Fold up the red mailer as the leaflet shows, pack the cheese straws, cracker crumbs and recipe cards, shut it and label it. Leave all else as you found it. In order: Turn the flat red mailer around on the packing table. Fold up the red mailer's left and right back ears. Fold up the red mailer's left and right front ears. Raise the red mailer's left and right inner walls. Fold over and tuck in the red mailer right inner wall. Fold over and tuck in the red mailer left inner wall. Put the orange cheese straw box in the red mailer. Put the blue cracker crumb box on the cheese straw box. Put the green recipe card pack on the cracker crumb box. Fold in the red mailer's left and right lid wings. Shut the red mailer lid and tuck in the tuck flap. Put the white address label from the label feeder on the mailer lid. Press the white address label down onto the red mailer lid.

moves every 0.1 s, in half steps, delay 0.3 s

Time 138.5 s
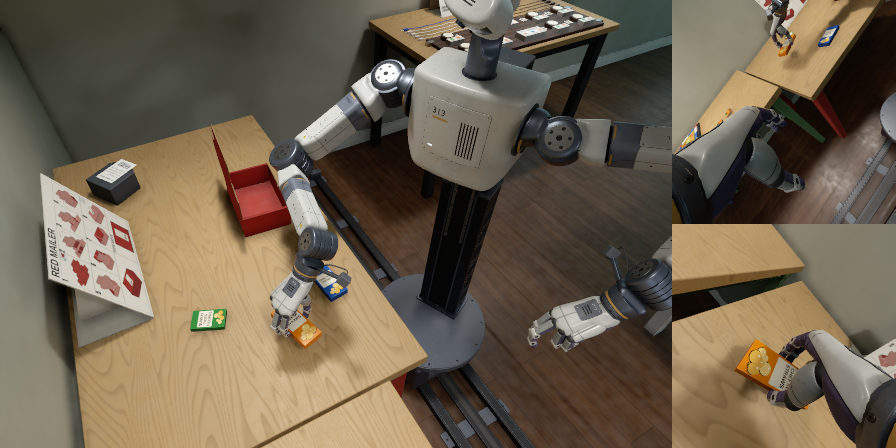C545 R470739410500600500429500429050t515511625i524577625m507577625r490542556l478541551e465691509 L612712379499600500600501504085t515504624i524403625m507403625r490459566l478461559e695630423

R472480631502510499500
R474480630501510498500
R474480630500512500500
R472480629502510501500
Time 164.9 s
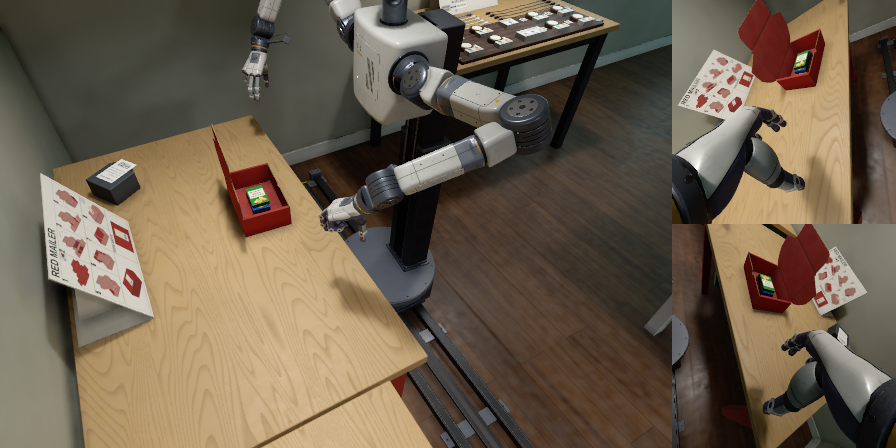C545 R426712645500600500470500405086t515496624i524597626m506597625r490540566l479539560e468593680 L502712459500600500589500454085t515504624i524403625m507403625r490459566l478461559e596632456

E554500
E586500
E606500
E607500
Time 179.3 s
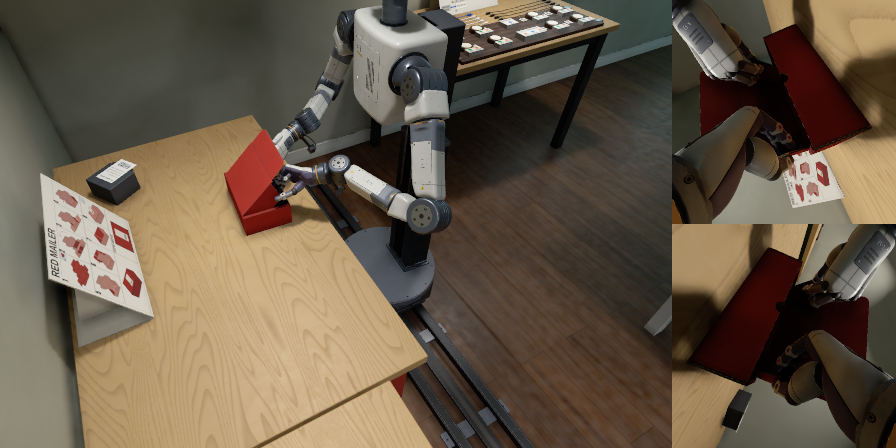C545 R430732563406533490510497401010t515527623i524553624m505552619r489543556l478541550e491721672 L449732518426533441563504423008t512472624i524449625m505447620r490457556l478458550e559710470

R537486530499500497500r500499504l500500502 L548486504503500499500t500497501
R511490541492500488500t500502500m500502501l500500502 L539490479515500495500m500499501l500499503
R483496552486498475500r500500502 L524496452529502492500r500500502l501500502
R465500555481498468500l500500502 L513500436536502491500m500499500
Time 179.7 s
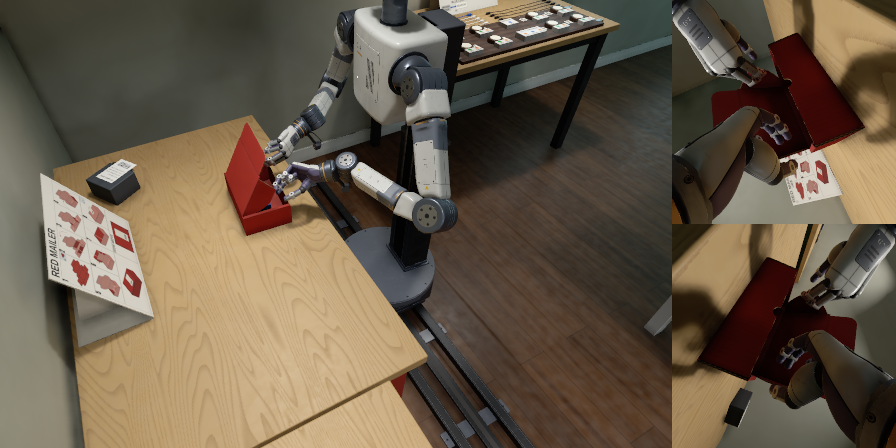C545 R436731567406533490509497400032t515521624i524569625m506568625r490540563l479539556e495720675 L455730520426533441563503423031t515478624i524432625m506432624r490459561l479461556e563709470

R461500553479498466500 L510502433539502490500
R462498551481498466500 L507502434538502487500r500501501
R461492547483500467500l501500501 L503502434535504484500
R458480539486504466500 L490502435532508479500
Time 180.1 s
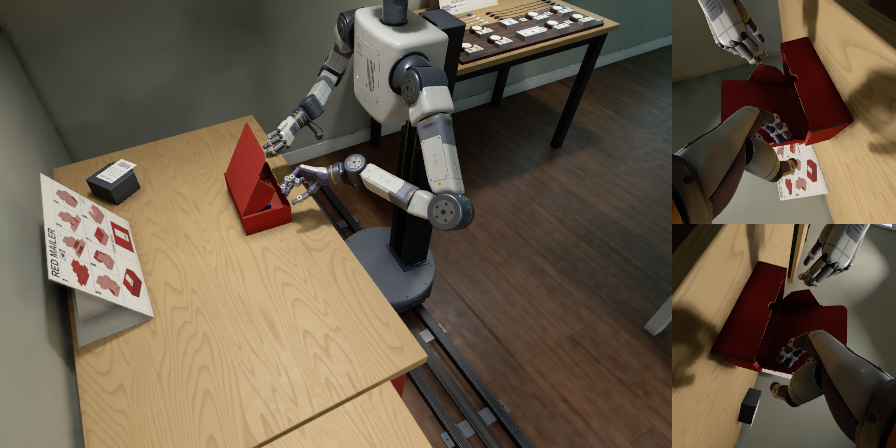C545 R435730576412545486509487401032t515523624i524570625m506570625r490540565l478539558e493712687 L461730512428546448563513423031t515477625i524431625m506431625r490459565l479461559e571699462

R454470529489508463500 L478502437528510475500
R458462513496508468500 L470500447521508474500
R462458502501510472500 L470498457514508476500
R468454493504510476500 L471498466510508476500e452446476
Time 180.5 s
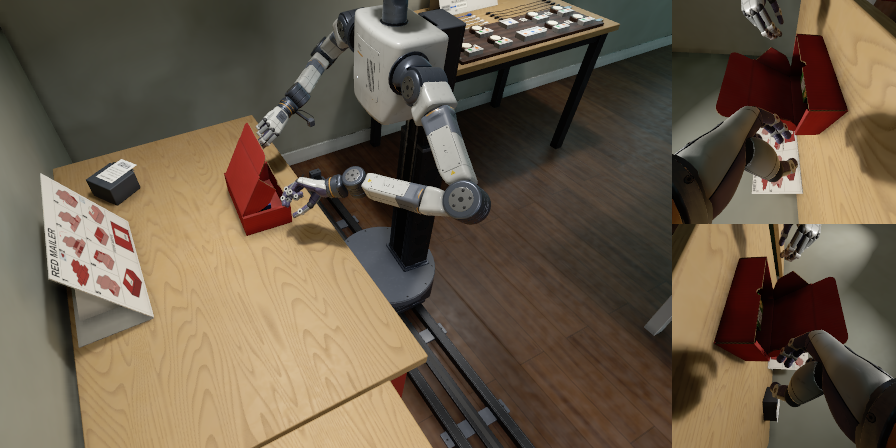C545 R428728585425562479505473404032t515523624i524570625m506570625r490540566l479539559e485697697 L462731500432564464563525426031t515477625i524431625m506430625r490460566l479461560e575683454

R470450488505512478500 L466498471507510477500e445454482
R470448483506512479500 L462500476507510477500
R469448481508512480500 L462500478505510476500
R468446478509512478500 L460500475504510476500
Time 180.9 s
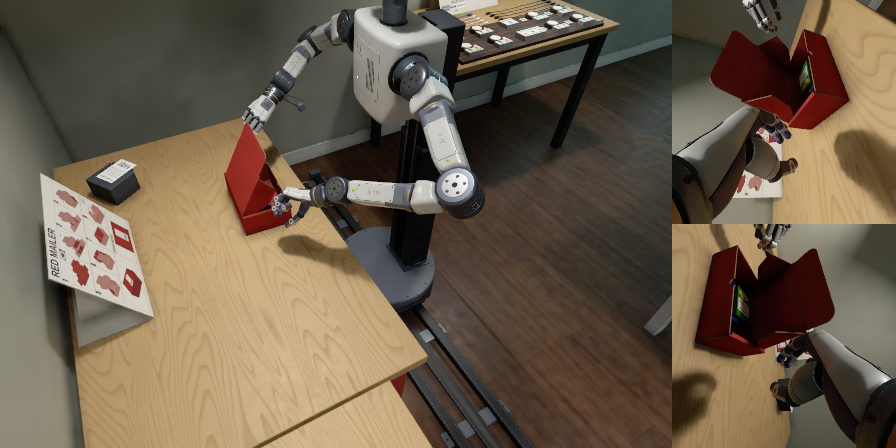C545 R420721587438576483493472404032t515523624i524570625m506570625r490540566l479539560e473688697 L457731491443579476562522425031t515477625i524431625m506430625r490460566l479461560e567670448

R467442476509512478500 L459498474502512473500e436476498
R464438477510512476500 L456500476502514473500e440500504
R459430473511514474500 L452500476504516469500
R458426470511516472500 L446500474505516467500
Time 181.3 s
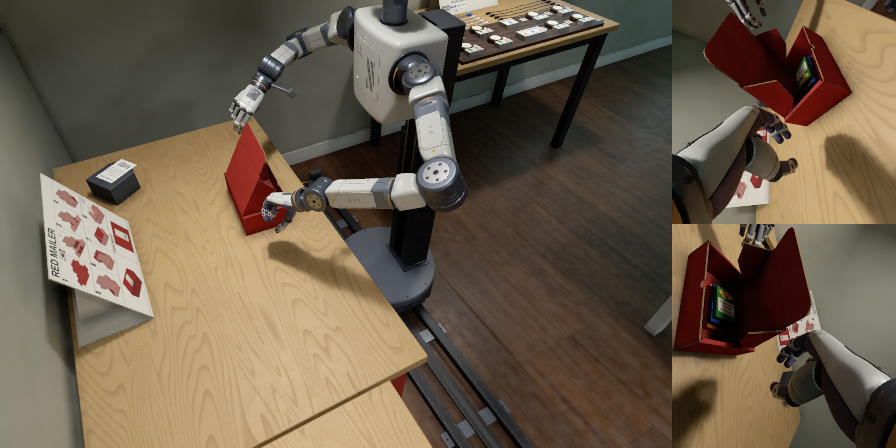C545 R415710583448585492481479404032t515523624i524570625m506570625r490540566l479539560e462687689 L450732487455588483560515421031t515477625i524431625m506430625r490460566l479461560e554661445

R461434473512516475500 L452498476505514472500
R469450481510512480500 L463502480505510478500
R479464487505508487500 L476500486502508486500
R490476494503506493500 L486498492500504489500
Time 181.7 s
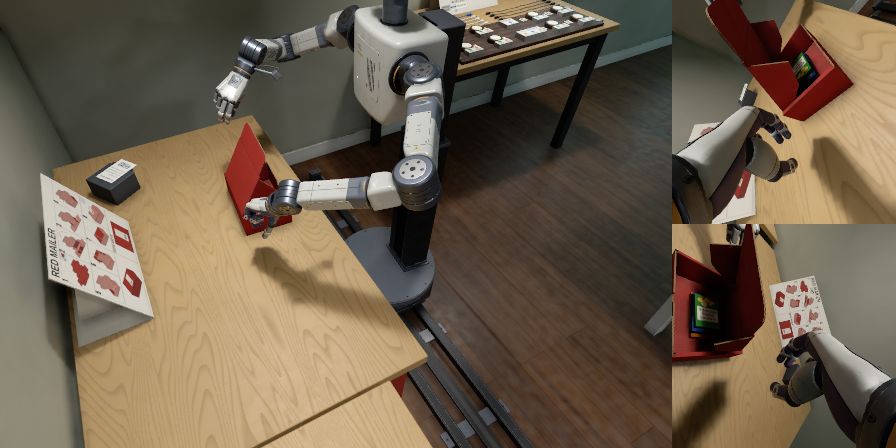C545 R408697578464593503469491405032t515523624i524570625m506570625r490540566l479539560e448685674 L441732482473596488553505415031t515477625i524431625m506430625r490460566l479461560e540662447

R495486496 L493500497
hold
R498500499500500500500 L500500500500500500500
hold
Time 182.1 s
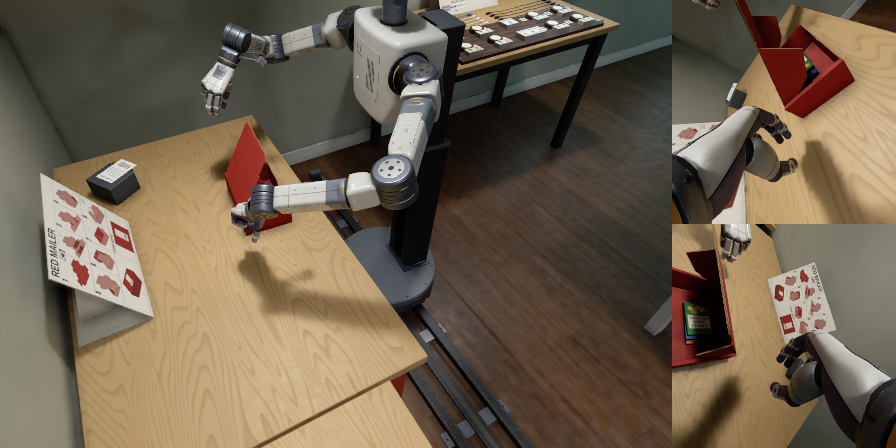C545 R403689576475596509462499407032t515523624i524570625m506570625r490540566l479539560e441680664 L435732479484598492548500412031t515477625i524431625m506430625r490460566l479461560e530663450

hold
Rt499499501i500503501 L500500500
Rt499491502i499512502m500507501r500499505l500499502
Rt499478502i498522502m499519502r499503528l502496514
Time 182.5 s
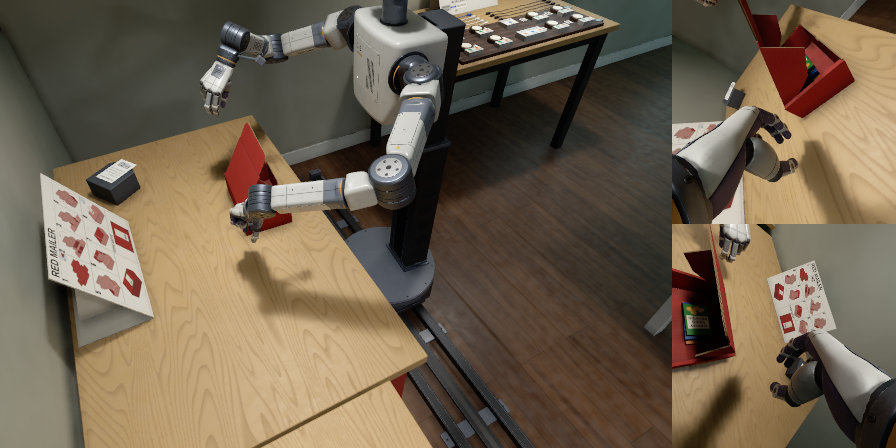C545 R403688575476596510462500408032t515523624i524570625m506570625r490540566l479539560e440680663 L435732479485599492548500412031t515477625i524431625m506430625r490460566l479461560e529663450

Rt500470499i497530499m498529501r497531552l499512540
Rt501474496m498524500r497559549l494544546
Ri499514497m498518498r499558527l491566527
Rr500539504l492554503
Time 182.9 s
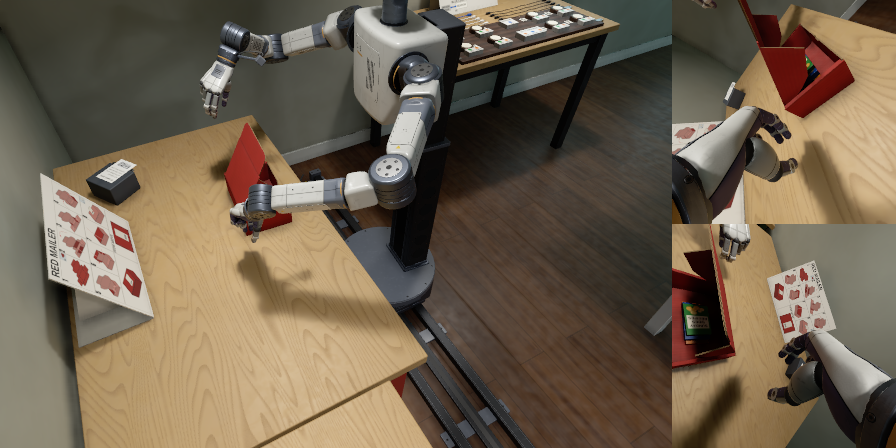C545 R403689575476596510462500408061t514508627i523587628m506583627r489539584l480536569e440680663 L435732479485599492548500412031t515477625i524431625m506430625r490460566l479461560e529663450

Rr501517498l498527493
Rt500499500m500502499l501509496
hold
hold
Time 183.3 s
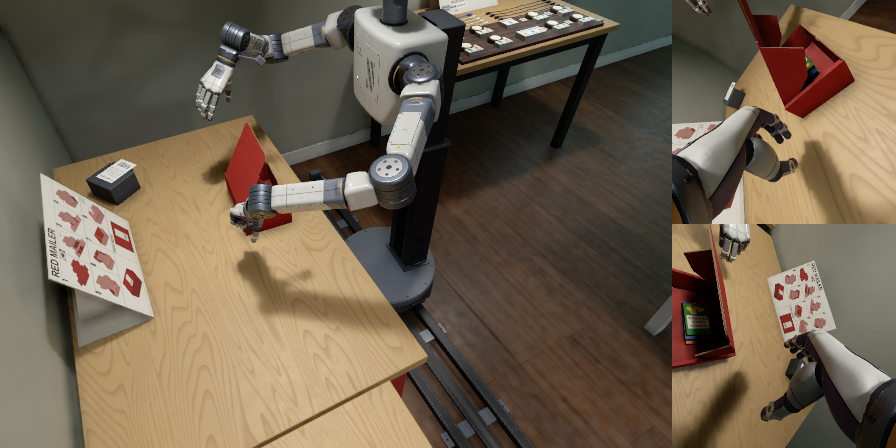C545 R403689575476596510462500408096t515488623i521606624m504605626r488602623l471600605e440680663 L435732479485599492548500412031t515477625i524431625m506430625r490460566l479461560e529663450

hold
R509500473500504500500 L496502500502500501500t500504500i500495501m500495501
R518500445498510499500 L492504503506500500500t500515500i500484501m500484501
R527502412498516499500 L489508506509500499500m500485500
R532502394497520501500 L484510507511500500500
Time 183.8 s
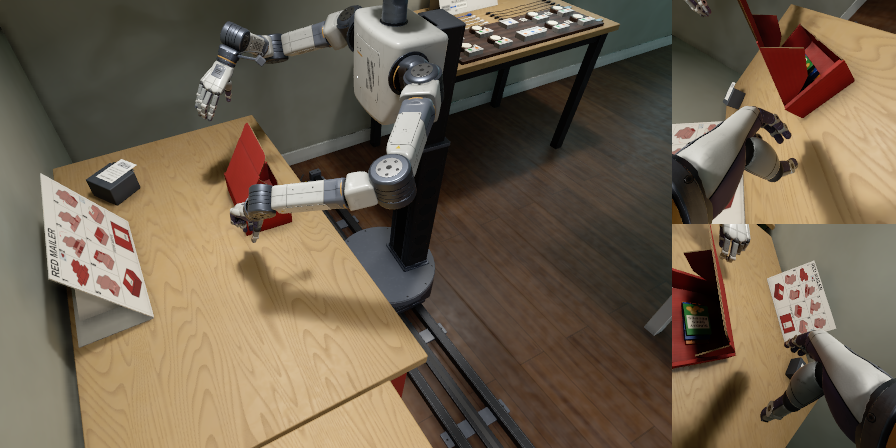C545 R403689575476596510461500408096t515488623i521606624m504606625r488607622l473603603e440680663 L435732479485599492548500412031t515477625i524431625m506430625r490460566l479461560e529663450

R535502387499520502500 L484510508513502501500
R535500387497520501500 L484508507513502501500
R537502388497520501500 L485508509511500500500
R539506393497520501500e501492390 L485508509511500500500
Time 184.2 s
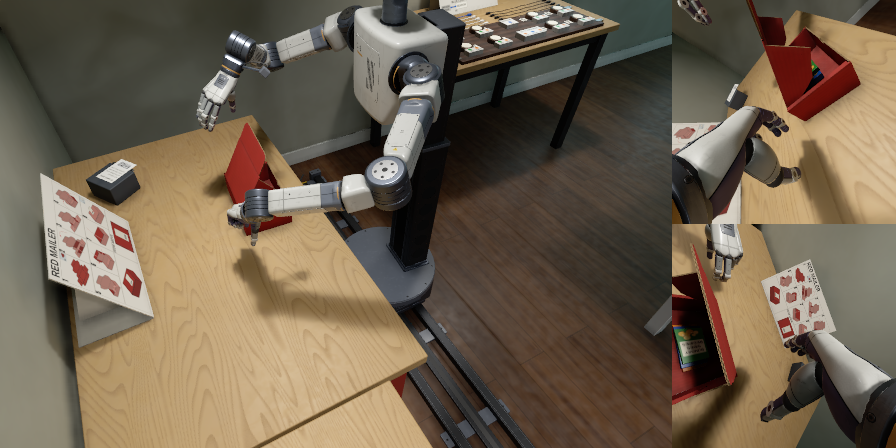C545 R408689558477597511451499413096t515488623i521606624m504606625r488607622l473603603e436681649 L432734480485599498548506412061t515491625i524415626m506415625r490460566l479461560e527666451

R542524424499514502500 L485510509513500501500
R543538464497508501500 L484510508513500501500
R548546500496504498500 L484508508511500500500
R551540519495502496500 L485508511511500500500
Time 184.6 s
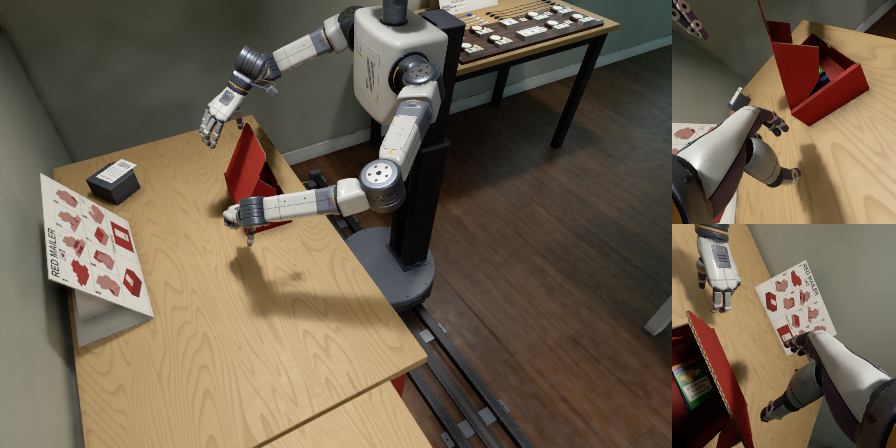C545 R416690536478597513440497420096t515488623i521606624m504606625r488607622l473603603e435681625 L429735482485599507547513413062t515492625i524415626m506414625r490460566l479461560e524669453

R552540526494500493500 L485508511511500500500
R554544526495500491500 L484510508511500500500
R553552524495500491500 L484510507513502501500e476512516
R551556523495498491500 L484510508513500501500
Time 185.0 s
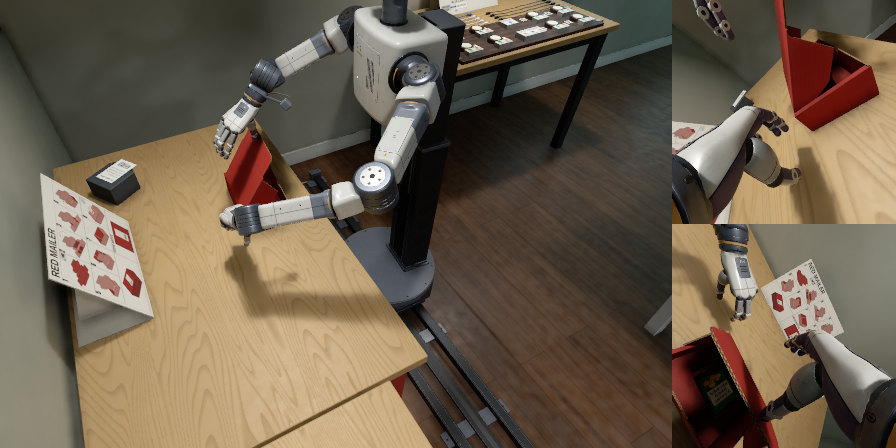C545 R426698535480597512437496422096t515488623i521606624m504606625r488607622l473603603e438686622 L426737484485598515547520414062t515492625i524415626m506414625r490460566l479461560e521673456

R545560523493498491500 L485508509511500500500
R539562520493500491500 L486510514511500500500
R531554515494500493500 L485514526
R522544509495500496500t501498499 L484518545503500499500
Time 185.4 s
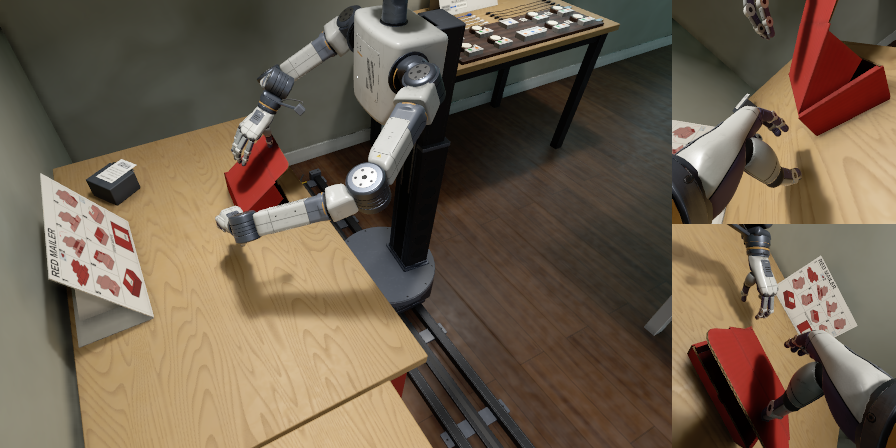C545 R436709540485599507438497422096t514489623i521606624m504606625r488607622l473603603e442695629 L423739486484596523547528416062t515492625i524415626m506414625r490460566l479461560e516676459

R514538508497500497500 L482518555
R514538508498500495500 L481520562
R516552509494500493500e519518532 L475524578e472512525
R518568509492500493500t501501500 L469524597e465512533
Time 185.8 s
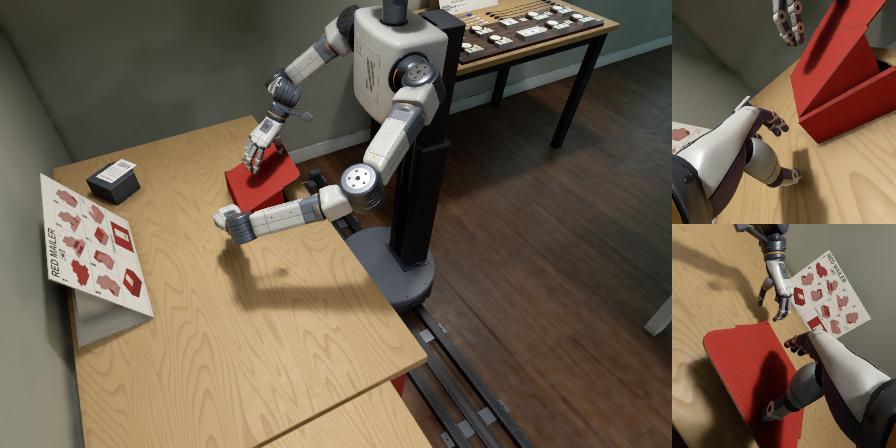C545 R442719542490599504438496422096t514488623i521606624m504606625r488607622l473603603e447702635 L420742493485595527547531417062t515492625i524415626m506414625r490460566l479461560e513679462

R513576510492500493500t502502500 L464516609e456510538
R510574508492500493500t502503500 L466510605e460510540
R507552505489500500500t502503501 L475504576e471506529
R507528505484500508500t501504502 L487502547e482504518
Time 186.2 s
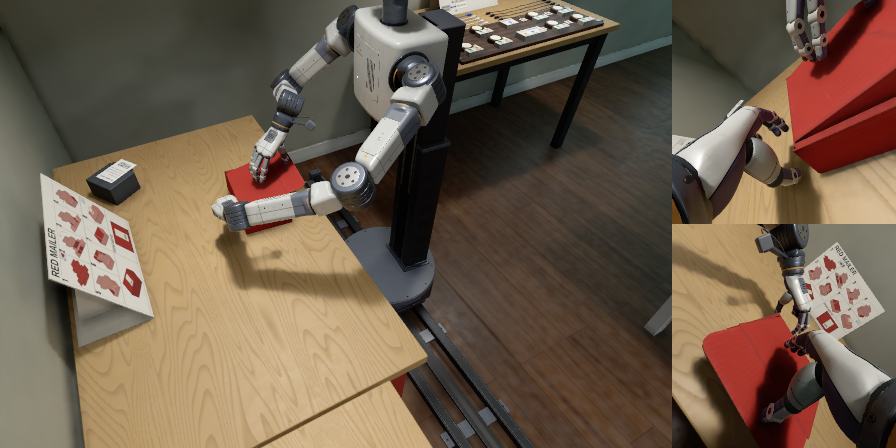C545 R446730544494600500438497422096t515488622i521606624m504606625r488607622l473603603e451706641 L414746510485595527547531417062t515492625i524415626m506414625r490460566l479461560e507682468

R506512502481500514500 L493500527e489502511
R507512503481500514500 L494498526e490500509
R505514504481500514500t502503500 L496500520
R502516505481500516500 L497500512
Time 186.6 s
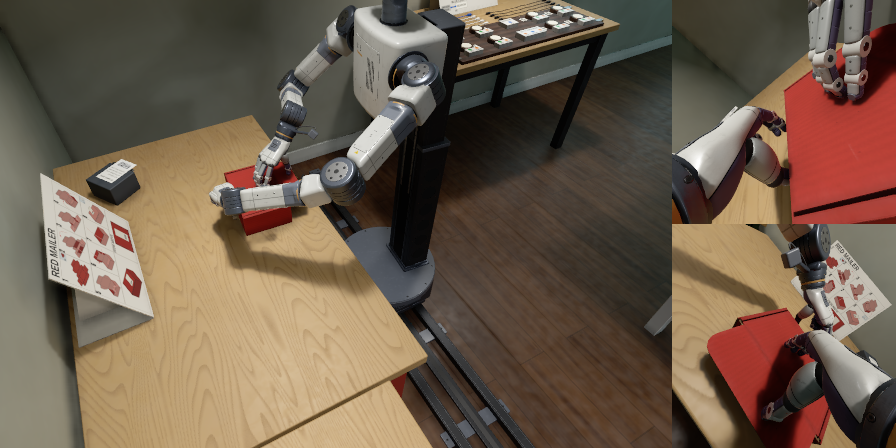C545 R447739545493599492438489422096t515490623i521606624m504606625r488607622l473603603e457710648 L410747524485595527547530417062t515492625i524415626m506414625r490460566l479461560e501683474

R500518504482500517500 L500502506
R500520504481502516500 L500502504
R504522506477502519500t502504501
R511524511475500520500 L500500500
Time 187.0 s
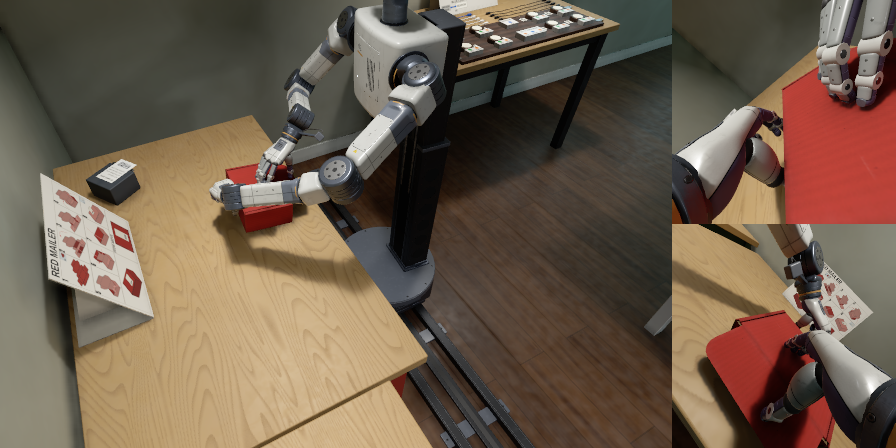C545 R448740546484597480440474424096t515489622i521606624m504607625r488607622l473603603e462712655 L409747527485595527547531417062t515492625i524415626m506414625r490460566l479461560e500683475

R516524513475500520500
R516522515478500517500m500498501
R511516509487500512500t500502501
hold
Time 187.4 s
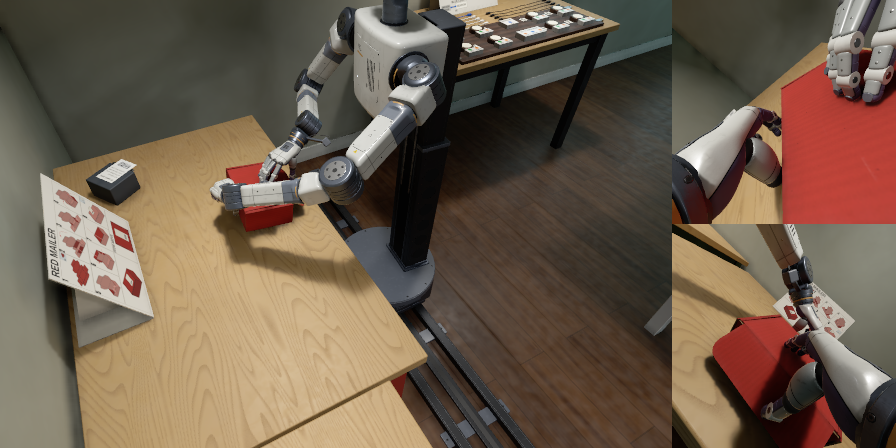C545 R449743547473590466444456430096t517491623i521606624m504608625r488607622l473603603e470716663 L410747528485595527547531417062t515492625i524415626m506414625r490460566l479461560e500683475

Rm500496501
R496508500
Rt499500500
Rm501495501
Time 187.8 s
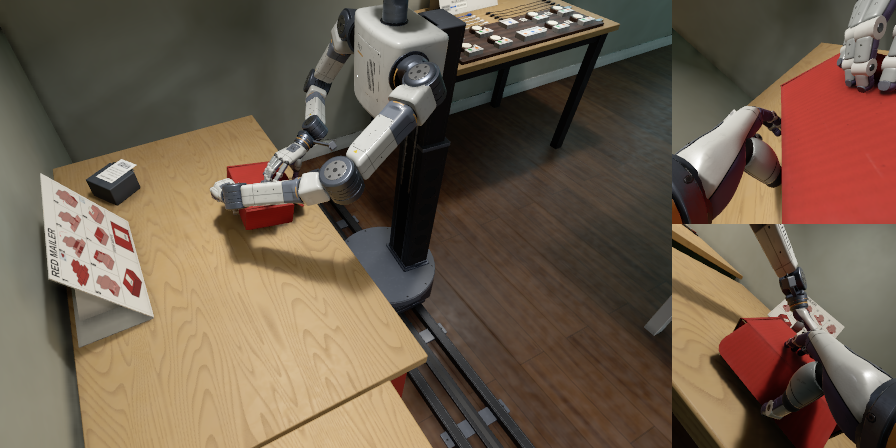C545 R452745548467585459447447433096t517493624i521606624m504609625r488607622l473603603e479718668 L410747528485595527547531417062t515492625i524415626m506414625r490460566l479461560e500683475

R496508500500502500500t499499499
Rm501494501
Rt499499500m500493501
Rt499499500
Rm500493501
Rm500493501
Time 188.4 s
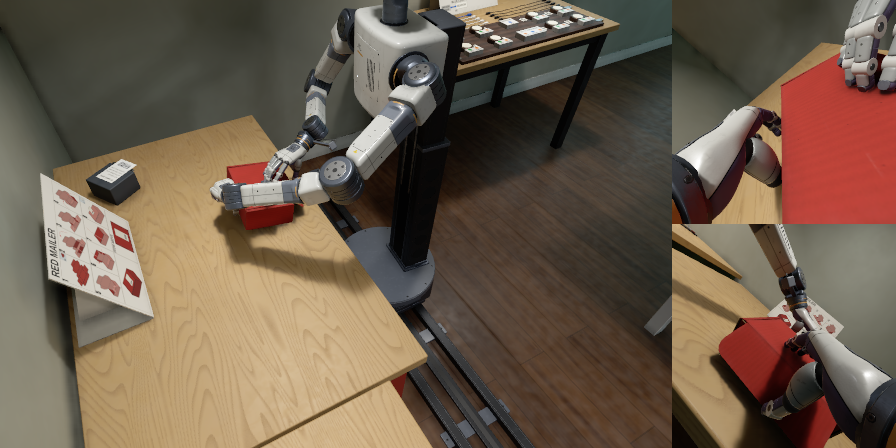C545 R452745548467585459447447434096t516493623i521606624m504609625r488607622l473603603e479718668 L410747528485595527547531417062t515492625i524415626m506414625r490460566l479461560e500683475

Rm500492501
hold
Rt499499500
hold
Rm500492501
hold
Rt498500499
Rm500492502
hold
Rt499499500
hold
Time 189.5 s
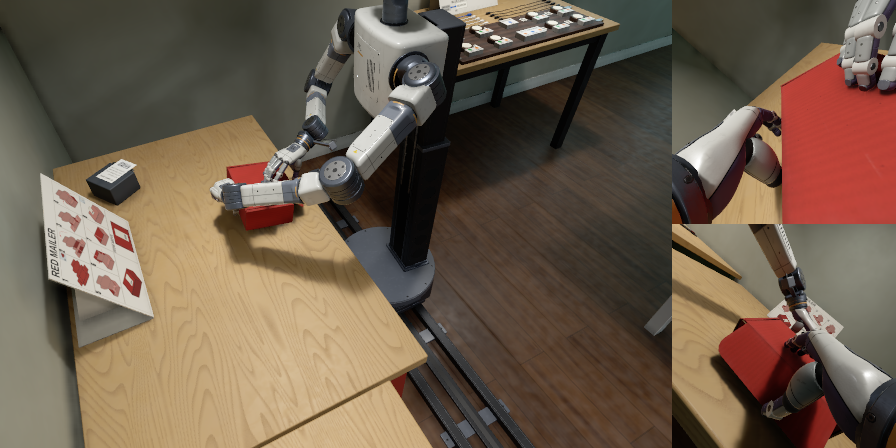C545 R452745548466585459447447434096t516493623i521606624m504606625r488607622l473603603e479718668 L410747528485595527547531417062t515492625i524415626m506414625r490460566l479461560e500683475

hold
hold
Rm500494501
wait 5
Rm500495500
hold
hold
hold
Rm500495501
hold
Rt500498500
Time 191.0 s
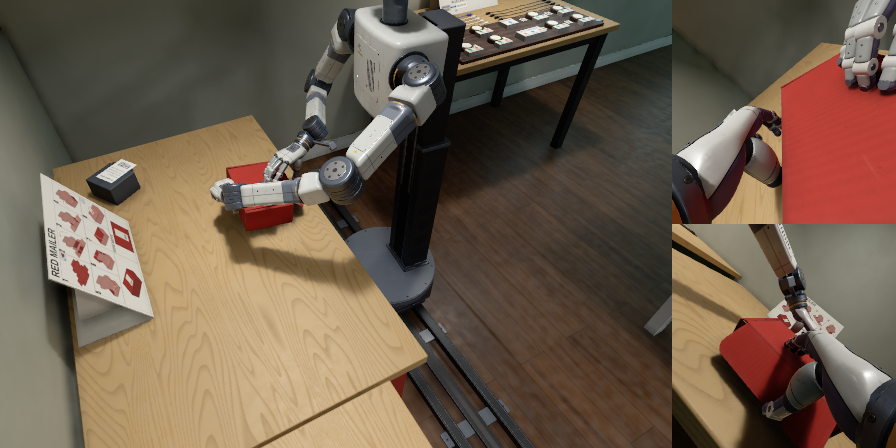C545 R452745548467585459447447434096t516493623i521606624m504606625r488607622l473603603e479718668 L410747528485595527547531417062t515492625i524415626m506414625r490460566l479461560e500683475

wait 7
Rm500495502
hold
hold
hold
hold
Rm501495500
hold
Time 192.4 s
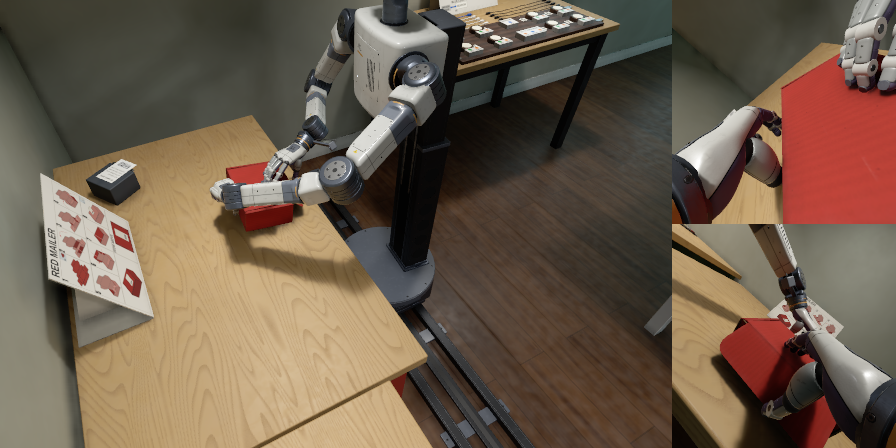C545 R452745548467585459447447434096t516493623i521606624m504606626r488607622l473603603e479718668 L410747528485595527547531417062t515492625i524415626m506414625r490460566l479461560e500683475

hold
Rt499499500
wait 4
Rt498499499m500496501
Rt498500500
Rt498499500
hold
hold
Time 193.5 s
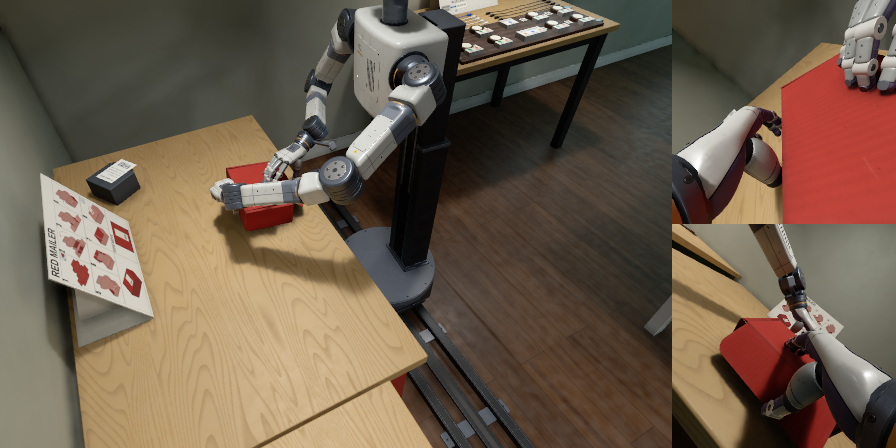C545 R452745548467585459447447434096t516493623i521606624m504606625r488607622l473603603e479718668 L410747528485595527547531417062t515492625i524415626m506414625r490460566l479461560e500683475

Rt499499499
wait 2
R496508498503500497500
R496508498506500496500
R497510497507500494500
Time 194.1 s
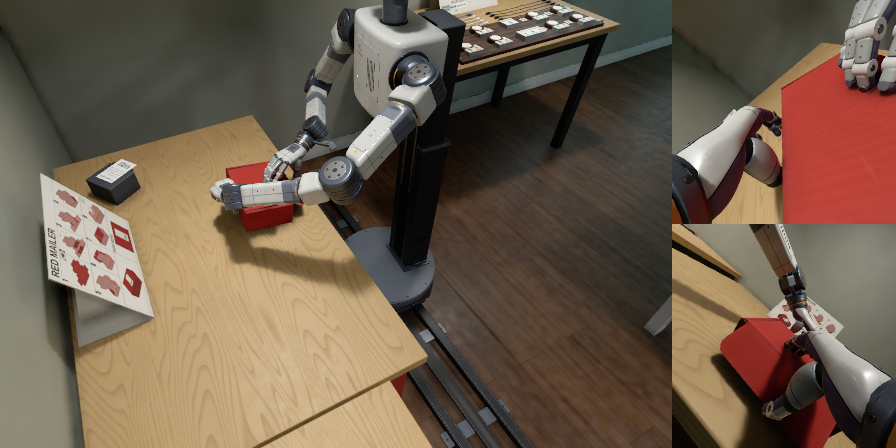C545 R452745548467585459447447434096t516493623i521606624m504607625r488607622l473603603e479718668 L410747528485595527547531417062t515492625i524415626m506414625r490460566l479461560e500683475

R497510497506500496500m500494500
R498506499506500496500t499499500m500496500
R498508499509500495500
R499508497507500494500t500501500
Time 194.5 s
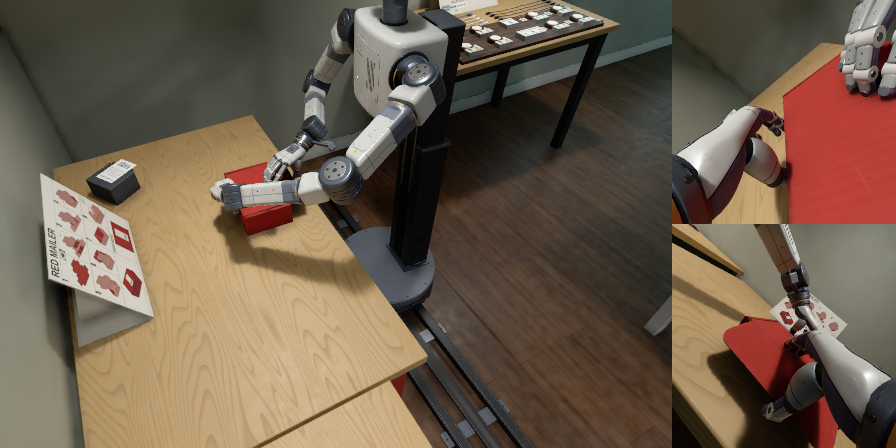C545 R451746548469587461446450432096t515492623i521606624m504606625r488607622l473603603e478718667 L410747528485595527547531417062t515492625i524415626m506414625r490460566l479461560e500683475

R499510497507500494500t500502501m501495502
R498510499504500495500
R496510498501500498500i500498500
R498508499497500503500t501501500i500498501 Lt501501499
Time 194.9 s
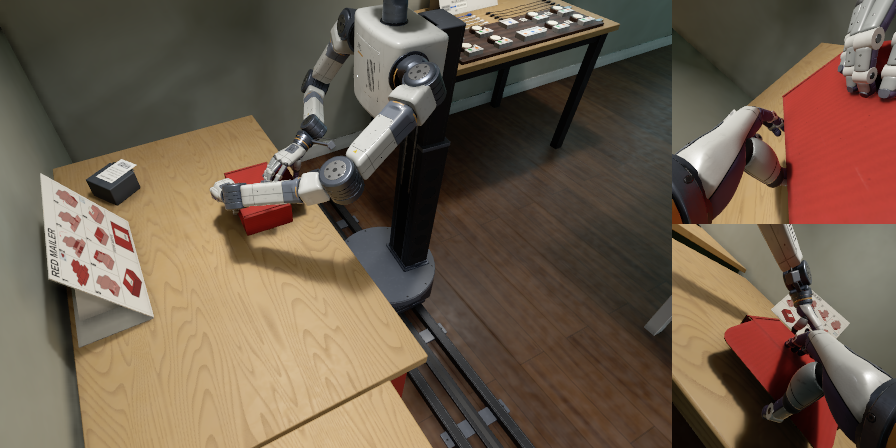C545 R452746548470588463445453431096t515491622i521607624m503607624r488607622l473603603e476718666 L410747528485595527547531417062t515492625i524415626m506414625r490460566l479461560e500683475

R497506501497500503500m502494502e505500504
R498504499499500502500i500498501e499498502
Re496498500
hold
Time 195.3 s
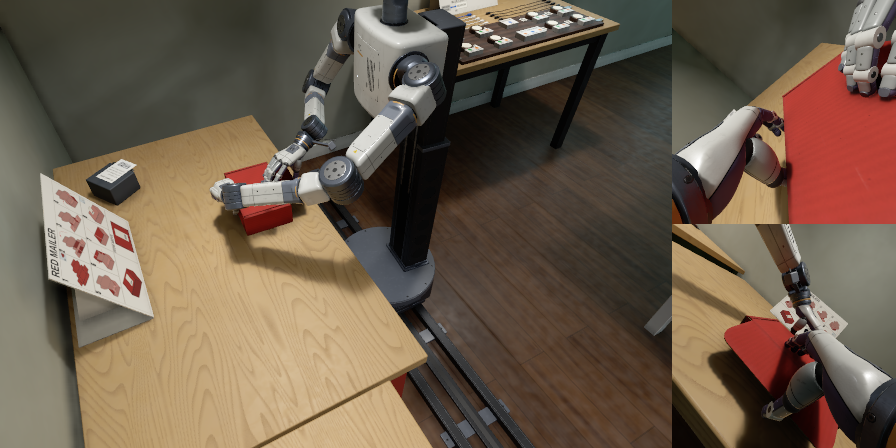C545 R452746548469587461446450432096t515491623i521607624m504607625r488607622l473603603e478718667 L410747528485595527547531417062t515492624i524415626m506414625r490460566l479461560e500683475

Lt500500501
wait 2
Rt499500500
Lt501499500
hold
Rm501496500
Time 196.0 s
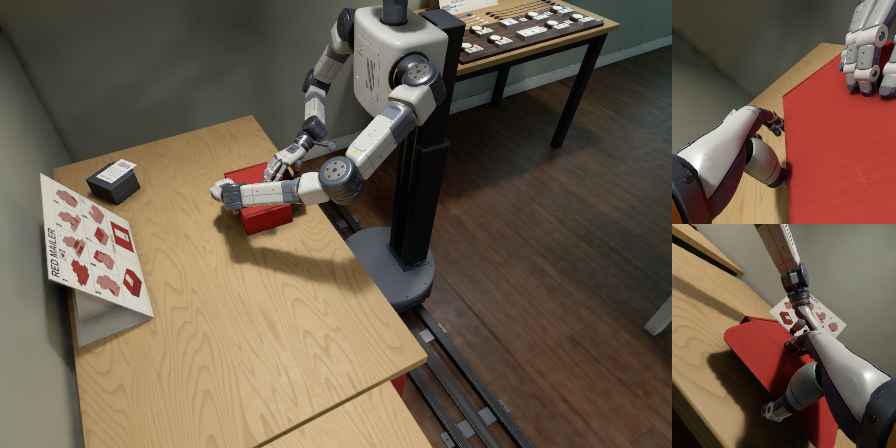C545 R452746548468586461446449433096t516491623i521606624m504606625r488607622l473603603e478718667 L410747528485595527547531417062t515492625i524415626m506414625r490460566l479461560e500683475

Lt500499500
Ri499499500
hold
Rm501497501
Rt499501500
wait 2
Ri500498500
Ri500497501
Ri501496501
Ri501494502
Ri500494502 Lt500500499
Rt500501501i500493502
Ri500492502 Lt500501500
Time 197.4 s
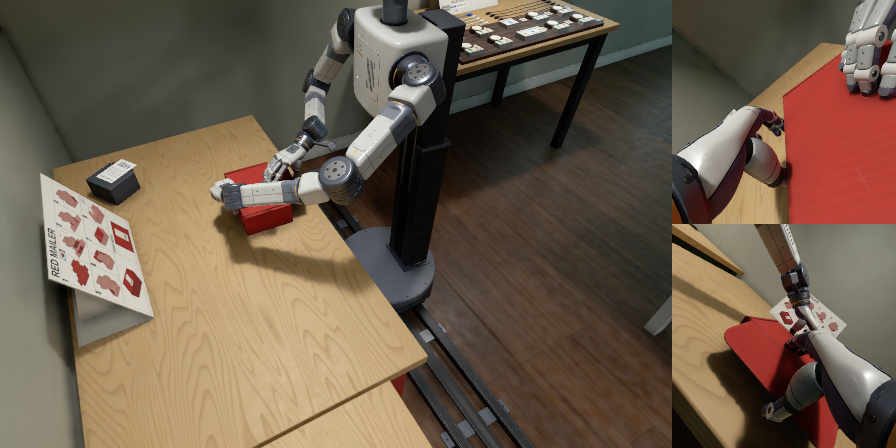C545 R451746548468586461446449433096t515491623i521604624m504606625r488607622l473603603e478718667 L410747528485595527547531417062t515491624i524415626m506414625r490460566l479461560e500683475

Ri500491502
Ri500491502
Rt500502500i500490502m500498500
Ri500489503
Ri500488503
Rm500499501
R499504502500500500500i500489502
R495498502497498503500 L503500499
R490490503493498506500t499501500i500490502m501500500 L506500500500498500500
R485478500493498506500i500491502m500501499
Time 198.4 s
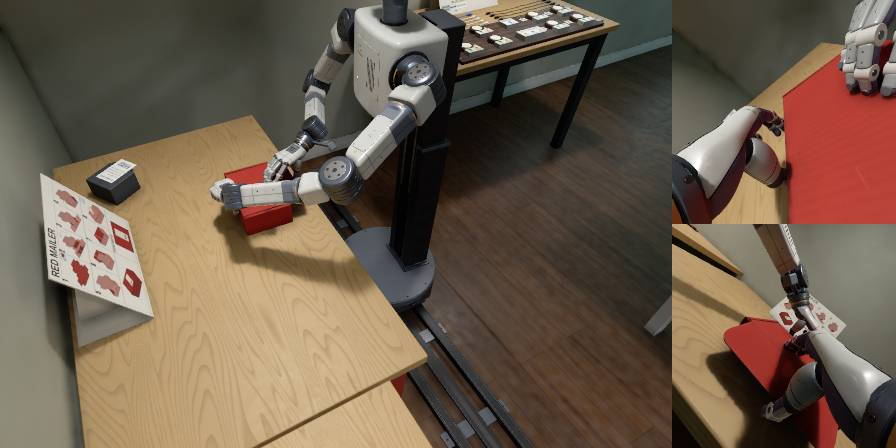C545 R452746548468586460446449433096t516491623i521602625m504605626r488607622l473603603e478718667 L410747528485595527547531417063t515492624i524415626m506414625r490460566l479461560e500683475

R480464496493500506500i500494501m500502499 Lt501500500
R471454491493500506500i500497501 L503502503
R466452488t498502501i499497501 Lt502499500i500499499
R461456484e456484482 Lt503499500i501499499
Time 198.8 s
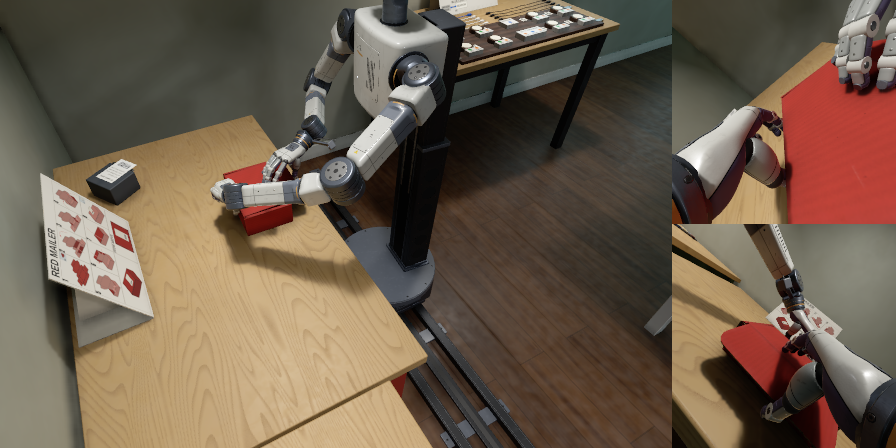C545 R450743548466583456449444434095t517490622i521594627m504605626r488607622l473603603e479718669 L410747528485595526547531417063t513492624i523415626m506414625r490460566l479461560e501683474

R460462482503498499500t496504501i499499500 Lt504499500
R460472477509490495500i500501499 Lt505500501
R461482473511482494500i500501499 Li503498500
R460490471511476494500t496504501 Lt505500501
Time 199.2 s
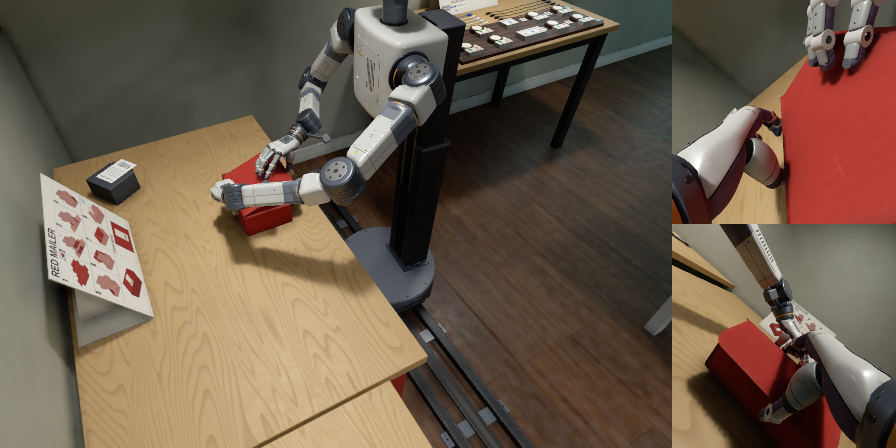C545 R445734546464581454450442436096t517487622i521595627m504606625r488607622l473603603e474716668 L410747527485595526548531418062t512492624i522416625m506414625r490460566l479461560e501683474

R463496474511476494500t496503500 Lt505499500
R474498485508484497500t496503500i501494502 Li502498500
Rt496505501i501493502 Lt504499500
R496500498 L503500503
